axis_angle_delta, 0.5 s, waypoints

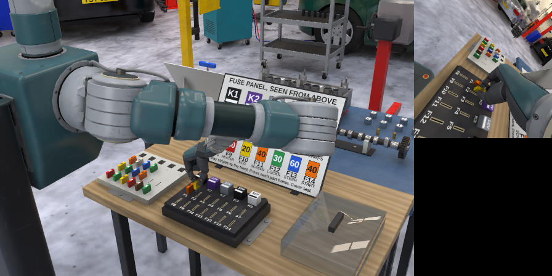R 419 -39 943, 0 1 -100, 1 100 1, 0, tips 15 38 124, 16 57 126, 6 45 63, -10 42 56, -22 41 51. Base. Camera -364 -674 1610, 70 53 -47, 59 -81 -4

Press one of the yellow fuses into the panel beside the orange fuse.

position: 0.0 -0.1 -1.2; rotation: 0.47 0.13 -0.87 1.1; thumb: 0.1 1.0 -0.3; index: 0.2 -1.1 -0.4; middle: 0.0 0.0 0.0; ring: 0.0 0.0 0.0; little: 0.1 -0.1 0.0
base: 0.0 0.0 0.0
